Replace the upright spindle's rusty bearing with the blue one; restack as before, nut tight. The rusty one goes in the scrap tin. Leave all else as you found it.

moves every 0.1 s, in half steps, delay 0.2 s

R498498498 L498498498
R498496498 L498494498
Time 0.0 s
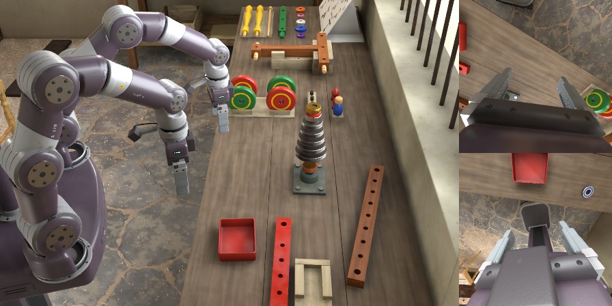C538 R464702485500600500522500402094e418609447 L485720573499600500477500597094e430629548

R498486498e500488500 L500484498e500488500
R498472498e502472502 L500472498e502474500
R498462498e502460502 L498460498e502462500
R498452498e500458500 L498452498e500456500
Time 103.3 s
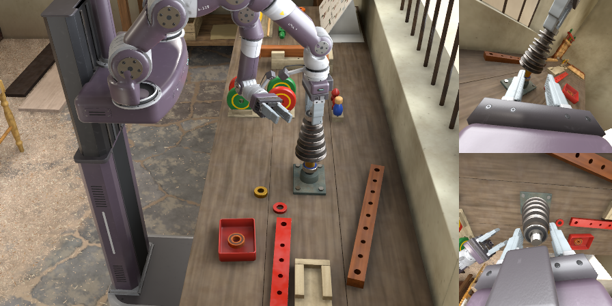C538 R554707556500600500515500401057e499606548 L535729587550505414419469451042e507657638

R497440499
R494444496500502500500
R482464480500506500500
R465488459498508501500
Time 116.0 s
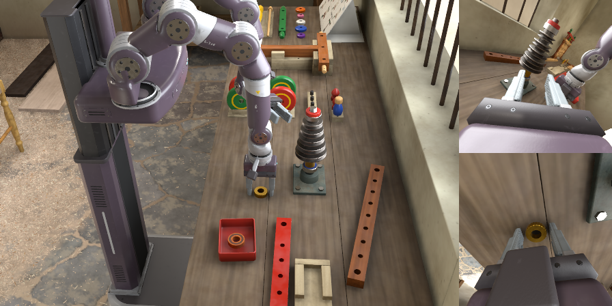C538 R515766542500600500599500487056e503640542 L535729587550506414419469451042e507657638

R497498499500500500460
R499498498499500498490
R499498498499500498490
R498498501500500500490
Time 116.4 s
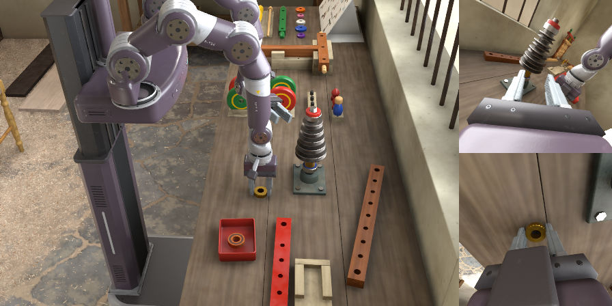C538 R515766542500600500599500487041e503640542 L535729587550505414419469451042e507657638

hold
hold
hold
hold
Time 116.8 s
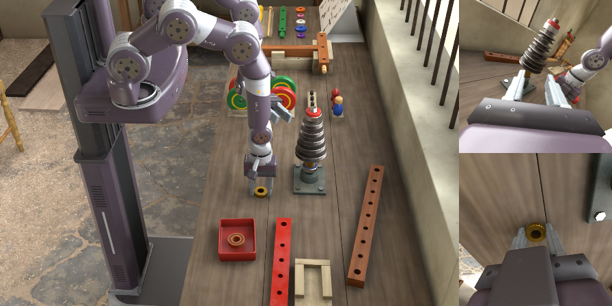C538 R515766542500600500599500487041e503640542 L535729587550505414419469451042e507657638

hold
R497472499500484500500
R497440499500468500500
R500414500500464500500
R498398501500464500500
R498392501501462502500
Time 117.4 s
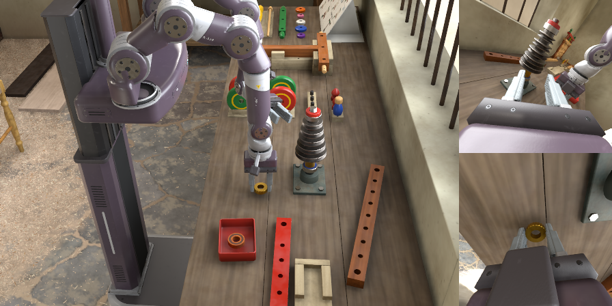C538 R515758542500600500600500503041e502629542 L536729587550505414419469451042e507657638

R498392501501462502500
R498390501500462500500
R497392499500464500500
R498390501499462503500
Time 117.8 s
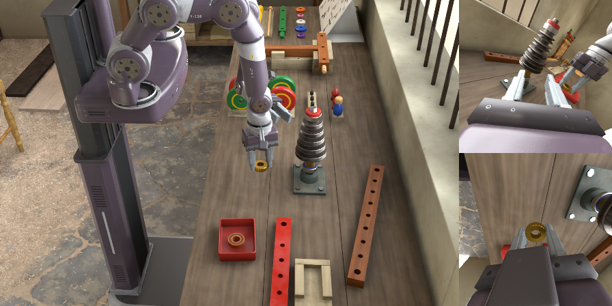C538 R515735542500600500595499530041e493608541 L535729587550505414419469451042e507657638

R501392502499464503500
R512394506500464500500
R527398509500462500500
R550414516501462502500
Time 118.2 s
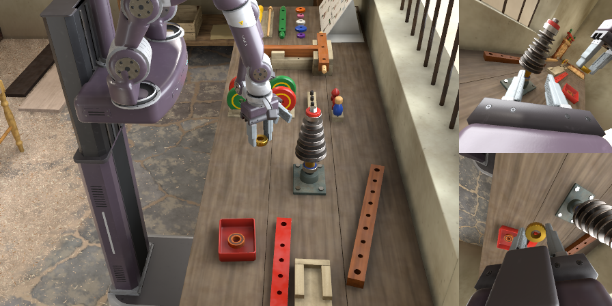C538 R515711542500600500584500555041e481590541 L535729587550505414419469451042e507657638

R572436525501462502500
R591462532500462500500
R596486534499464498500
R593498533501464497500
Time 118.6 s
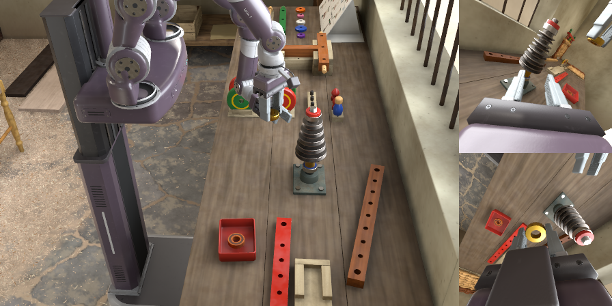C538 R528695547499600500564500577041e482588543 L535729587550505414419469451042e507657638

R586502532501464497500
R569504525501464497500
R548504517501466497500
R524502508501478497500
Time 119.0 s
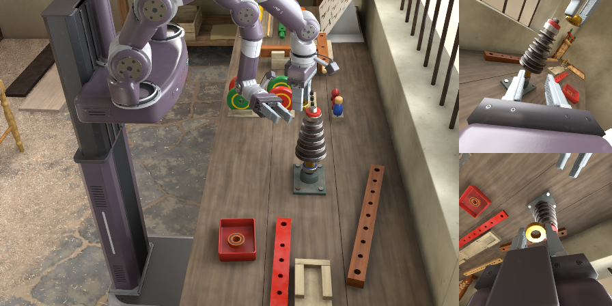C538 R550695554499600500538501593041e493598547 L536729587550506414419469451042e507657638

R505500502
Re514490502
R497496499
R497498499
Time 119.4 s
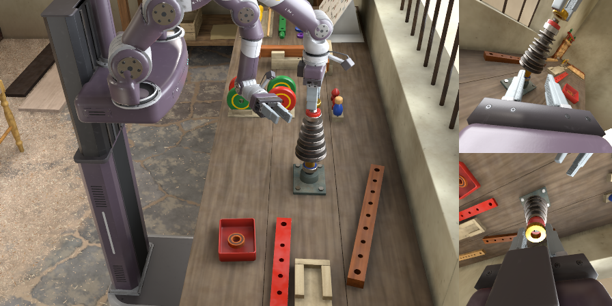C538 R553696555500600500528500596041e495600547 L535729587550506414419469451042e507657638

R500504500
R502512499
R500514500
R497512499500508500500
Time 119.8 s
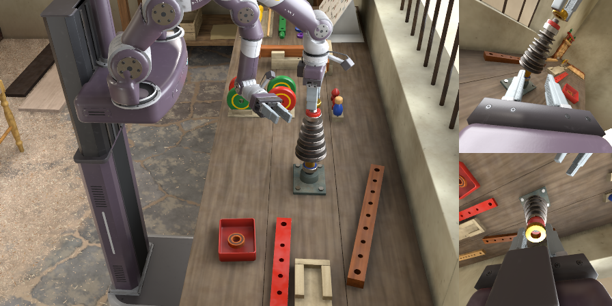C538 R553697555500600500529500596041e496601548 L535729587550505414419469451042e507657638

R497506499500544500500
R497500499500584500500
R497500499500602500500
R497500499500606500500
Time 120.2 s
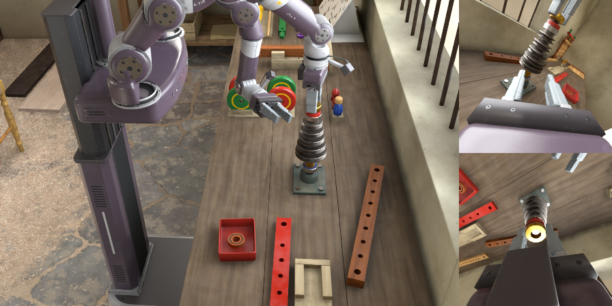C538 R554699555500600500550500587041e497602548 L535729587550505414419469451042e507657638

R497500499500606500500
R496500497500606500500
R496500497500606500500
R496500497500606500500
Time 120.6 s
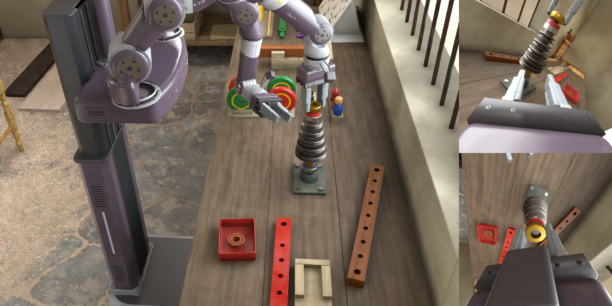C538 R554699556500600500597500525041e497602548 L535729587550505414419469451042e507657638

R496500497500608500500
R496500497500606500500
R496500497500606500500
R495500498500604500500
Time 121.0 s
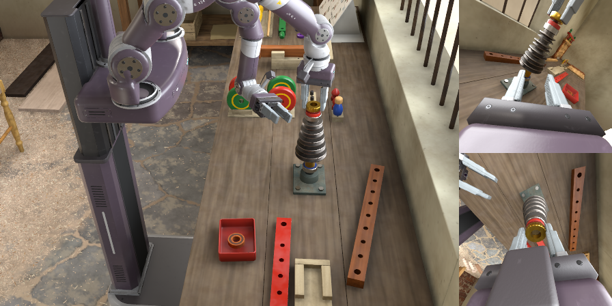C538 R554699556500600500585500447041e497602548 L535729587550505414419469451042e507657638

R495500498500606500500
R495500498500606500500
R495500498500606500500
R495500498500606500500
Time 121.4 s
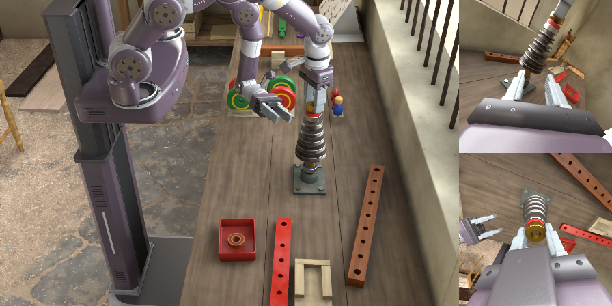C538 R554699555500600500521500402041e497602548 L536729587550505414419469451042e507657638

R495500498500606500500
R496500500500606500500
R496500500500606500500
R496500500500606500500
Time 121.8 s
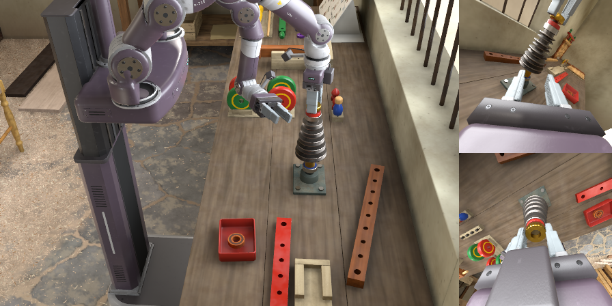C538 R554699555500600500444500417041e497602548 L535729587550505414419469451042e507657638

R496500500500606500500
R496500500500606500500
R496500500500606500500
R496500500500606500500
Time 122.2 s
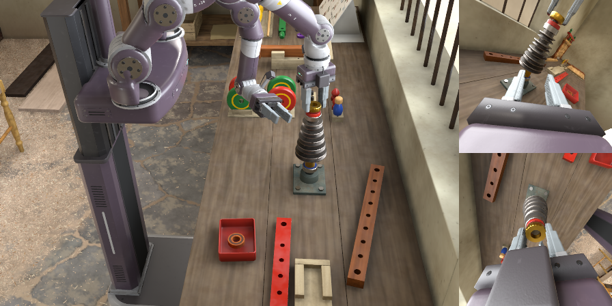C538 R554699555500600500400500492041e497602548 L535729587550505414419469451042e507657638

R496500500500604500500
R496500500499606498500
R498500501499606498500
R498500501500598500500
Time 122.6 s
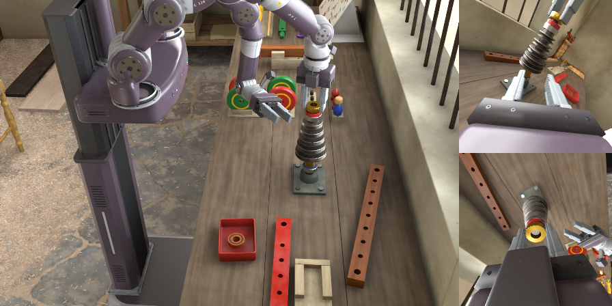C538 R554699555500600500419500558041e497602548 L535729587550505414419469451042e507657638

R497500499500560500500
R497500499499522498500
hold
hold
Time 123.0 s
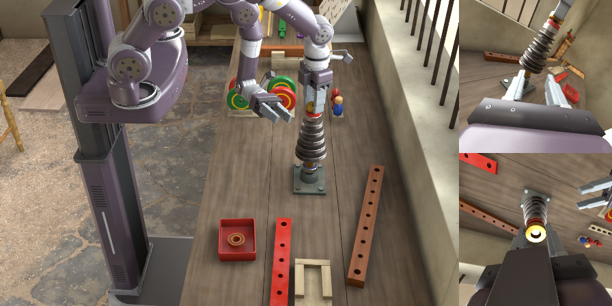C538 R554699555499600500463500593041e497602548 L535729587550505414419469451042e507657638

R497502499500500500511
hold
hold
hold
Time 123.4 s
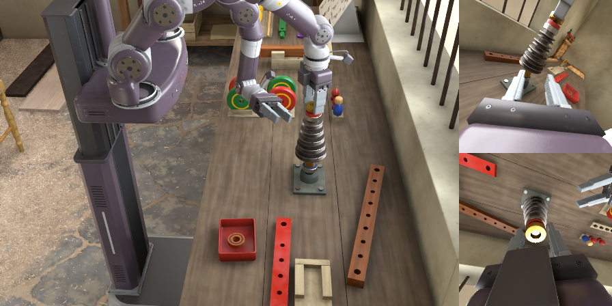C538 R553700555499600500464500593052e497603548 L535729587550505414419469451042e507657638

R498496501499492498500
R498496501500454500500
R497496499500412500500
R499498498500394500500
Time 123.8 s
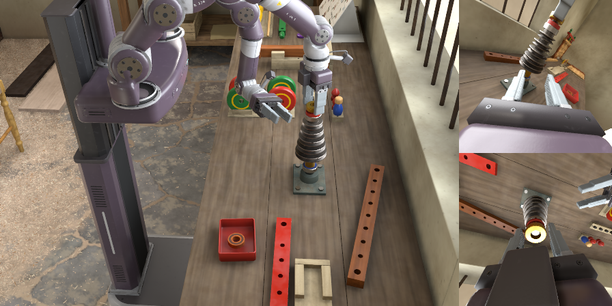C538 R553699556500600500450500587052e497603548 L535729587550505414419469451042e507657638

R497498499500392500500
R497498499500388500500
R497498499500390500500
R497498499500390500500
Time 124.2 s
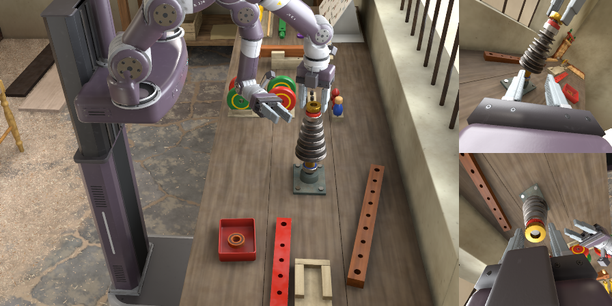C538 R554699555500600500403500523052e497602548 L535729587550505414419469451042e507657638

R497496499500392500500
R497496499500392500500
R497498499500390500500
R497498499500390500500
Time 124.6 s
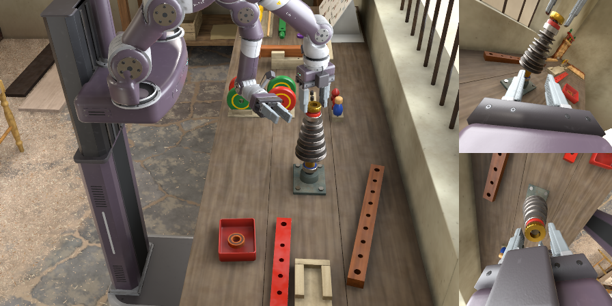C538 R554699555500600500417500444052e496602548 L535729587550505414419469451042e507657638

R497498499500392500500
R497498499500392500500
R497498499500390500500
R497498499500390500500
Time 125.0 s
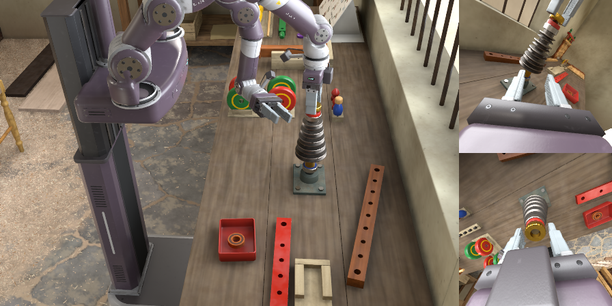C538 R554699555500600500497500400052e496602548 L535729587550505414419469451042e507657638

R497500499500392500500
R497500499498392501500
R497498499497392499500
R498498501500392500500
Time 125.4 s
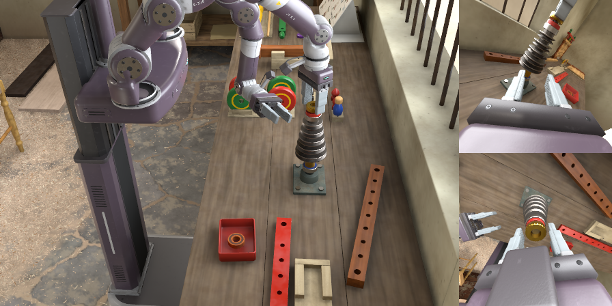C538 R553699555500600500564500423052e496602548 L535729587550505414419469451042e507657638

R498498501500392500500
R499498498500390500500
R497498499500390500500
R497498499500390500500
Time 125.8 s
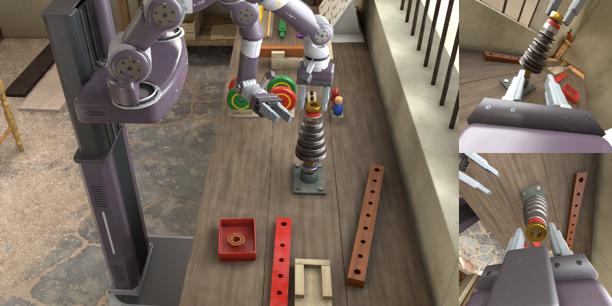C538 R554699555500600500600500496052e497602548 L535729587550505414419469451042e507657638

R497498499500392500500
R497498499500392500500
R497498499500390500500
R497498499500390500500
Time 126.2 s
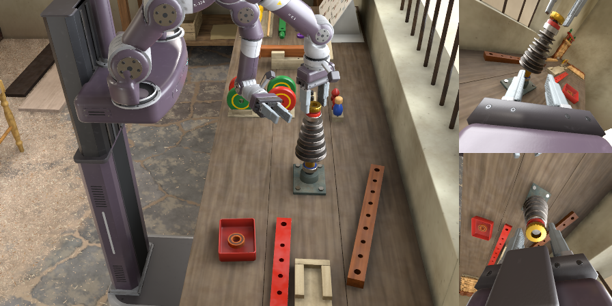C538 R554699555499600500570501571052e497603548 L535729587550505414419469451042e507657638

R497498499502400499500
R497498499502438499500
R497498499500478500500
hold
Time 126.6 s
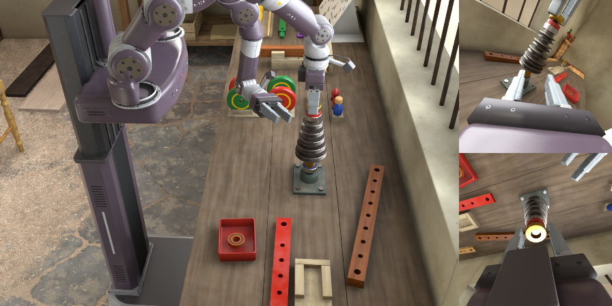C538 R553699555499600500510500600052e497602548 L535729587550505414419469451042e507657638

R498498501500500500460
R497498499499502498460
R497498499499502498460
R497498499500500500490
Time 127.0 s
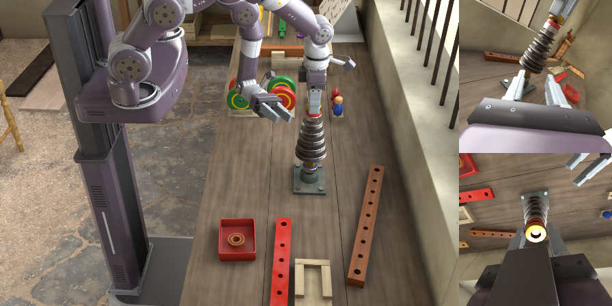C538 R554699555500600500508500600041e496602548 L535729587550505414419469451042e507657638

R497498499500508500490
R497498499500546500490
R497498499500588500500
R497498499500606500500
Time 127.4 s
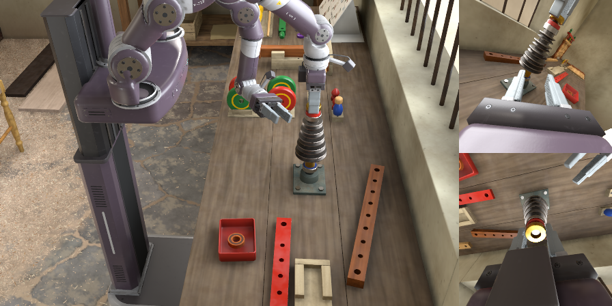C538 R554699555500600500523500597041e497602548 L535729587550505414419469451042e507657638

R497498499500608500500
R497498499500608500500
R497498499500608500500
R496498497500610500500
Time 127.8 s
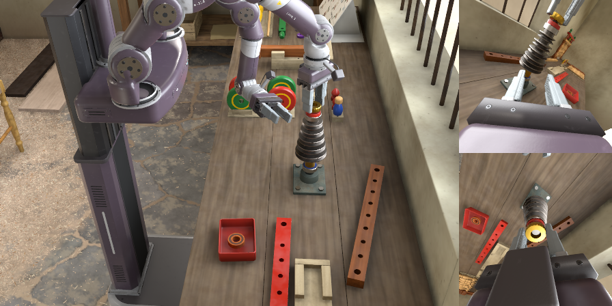C538 R554699556500600500591500541041e497602548 L535729587550505414419469451042e507657638

R496498497500610500500
R496498497500608500500
R496498497500610500500
R496498497500610500500
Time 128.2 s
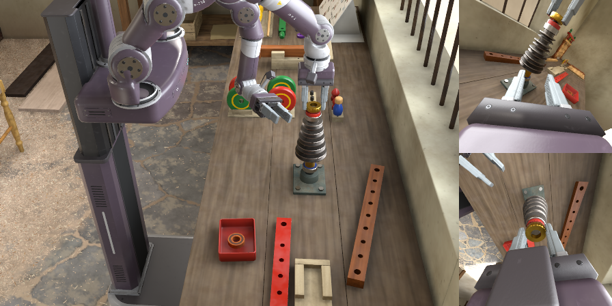C538 R554699556500600500595500470041e497602548 L536729587550505414419469451042e507657638

R496498497499612498500
R495498498499610498500
R495498498500610500500
R495498498500610500500
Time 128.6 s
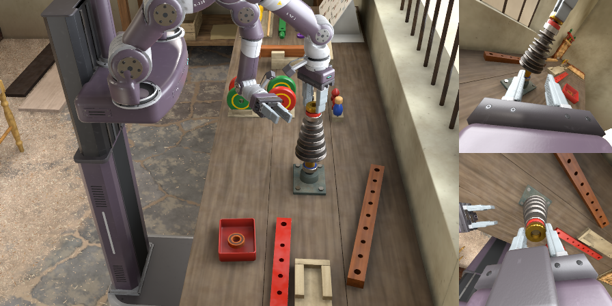C538 R554699555500600500542500409041e496602548 L536729587550505414419469451042e507657638

R495498498500608500500
R495498498500608500500
R495498498500610500500
R496498500500610500500
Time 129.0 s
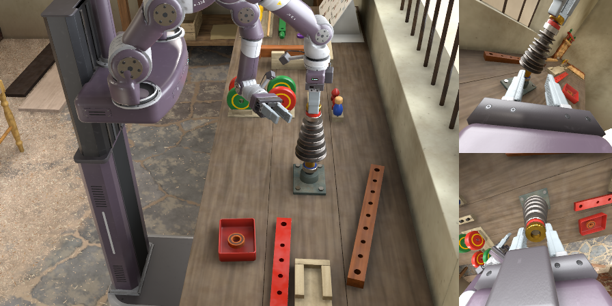C538 R554699555500600500461500408041e496602548 L536729587550505414419469451042e507657638

R496498500500610500500
R496498500500610500500
R496498500500608500500
R496498500500612500500
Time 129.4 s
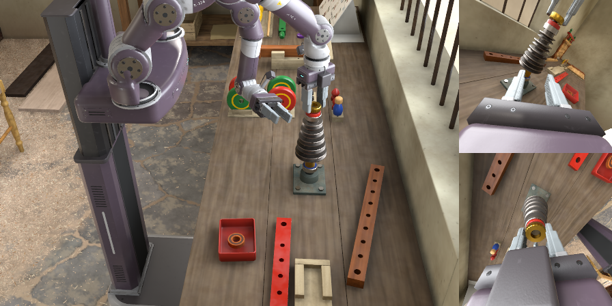C538 R554699555500600500406500467041e497603548 L535729587550506414419469451042e507657638

R496498500500610500500
R496498500500610500500
R496498500500610500500
R496498502500608500500
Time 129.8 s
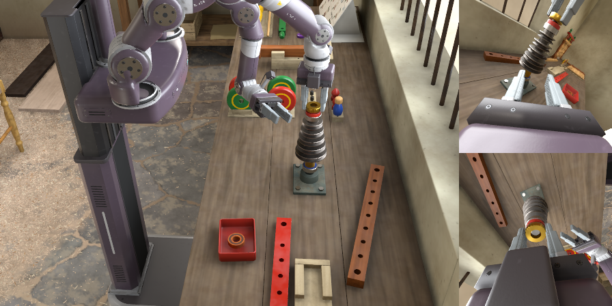C538 R554699555499600500418500557041e497603548 L535729587550505414419469451042e507657638

R498498501500602500500
R497498499500562500500
R497498499500524500500
hold
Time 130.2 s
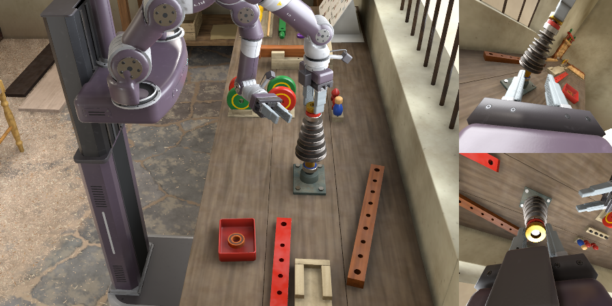C538 R554699555499600500462500593041e497603548 L535729587550505414419469451042e507657638

hold
R497498499500498500511
hold
hold
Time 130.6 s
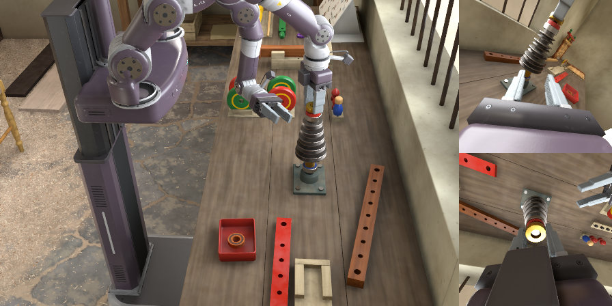C538 R554699555499600500464500593053e497603548 L535729587550505414419469451042e507657638

hold
R498498501499494498500
R498498501499454498500
R497498499500412500500
R497498499500394500500
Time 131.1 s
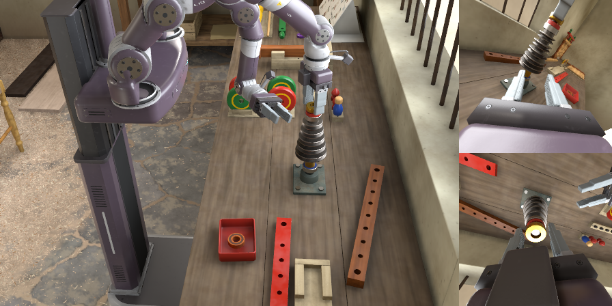C538 R554699555500600499451500587052e496603548 L535729587550505414419469451042e507657638

R497498499500390500500
R497500499500390500500
R497500499500390500500
R497498499500390500500
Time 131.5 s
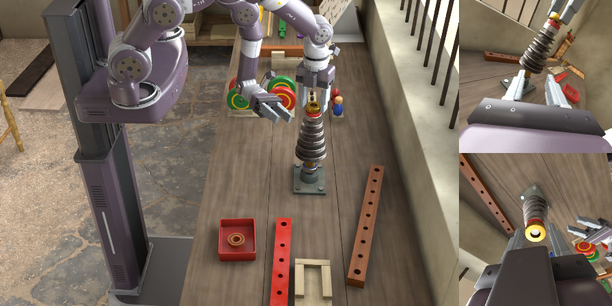C538 R554699555500600499403500523052e496603548 L535729587550505414419469451042e507657638

R497498499500390500500
R497498499500392500500
R497498499498390501500
R497498499498390501500
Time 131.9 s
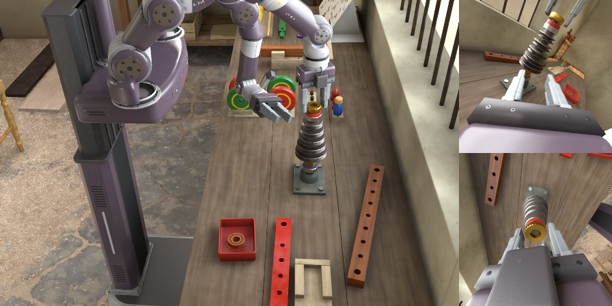C538 R554699555501600500417501444052e496602548 L535729587550505414419469451042e507657638

R497498499500392500500
R497498499500390500500
R497498499500390500500
R497500499500390500500
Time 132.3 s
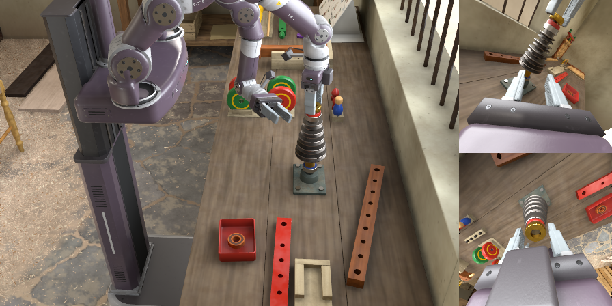C538 R554699555501600500476500403052e496602548 L535729587550505414419469451042e507657638

R497500499498390501500
R497498499498390501500
R497498499500392500500
R497498499500390500500
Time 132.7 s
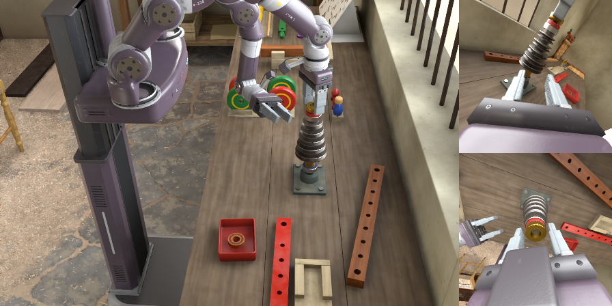C538 R554700555500600500564500423052e496603548 L535729587550505414419469451042e507657638

R497498499500390500500
R497498499500390500500
R497498499500390500500
R498498501500390500500
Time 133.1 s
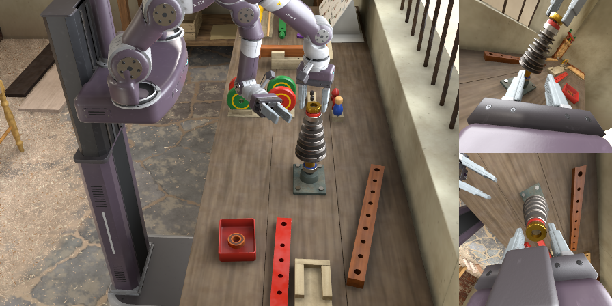C538 R553700555500600500599500485052e497603548 L535729587550505414419469451042e507657638

R498498501499390498500
R499498498499390498500
R497498499500390500500
R497498499500390500500
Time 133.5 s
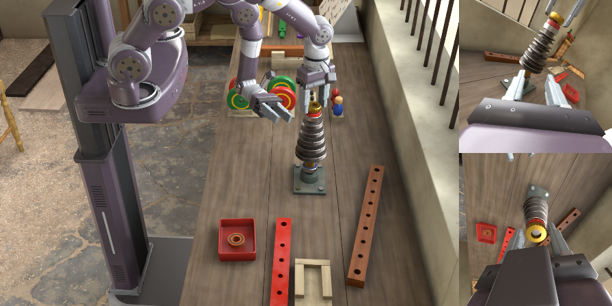C538 R554700555500600500578500563052e497603548 L535729587550505414419469451042e507657638

R497498499500398500500
R497498499500438500500
R497498499500478500500
hold
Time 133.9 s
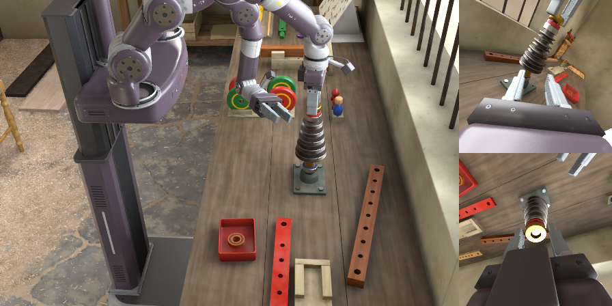C538 R553700555500600500512500599052e497603548 L535729587550505414419469451042e507657638

R497498499500500500460
R497498499500500500460
R497498499500500500460
hold
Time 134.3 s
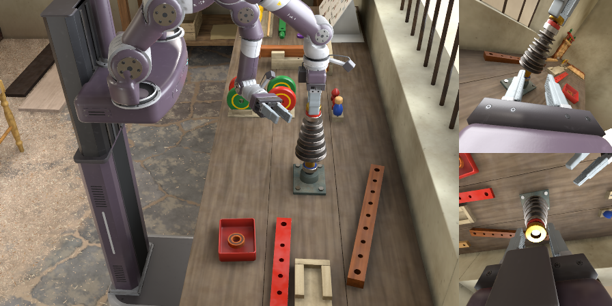C538 R553699555499600500508500600041e497603548 L535729587550505414419469451042e507657638

R497498499502508499500
R497498499502546499500
R497498499500588500500
R499498498502606499500
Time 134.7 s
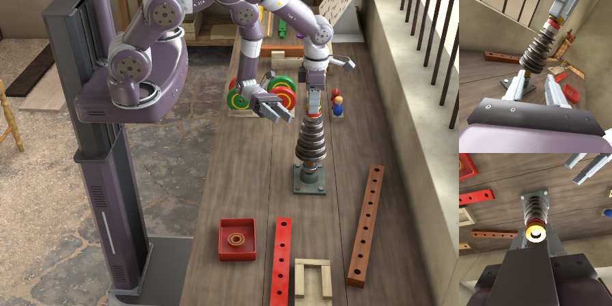C538 R553699555499600500523500597041e497603548 L535729587550505414419469451042e507657638

R499498498502610499500
R499498498500610500500
R497498499500612500500
R496498497499610498500
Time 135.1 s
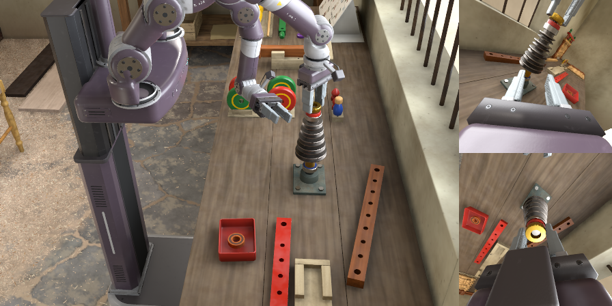C538 R554700556499600500586501550041e497603548 L535729587550505414419469451042e507657638

R496498497499608498500
R496498497500610500500
R496498497500608500500
R496498497499608498500
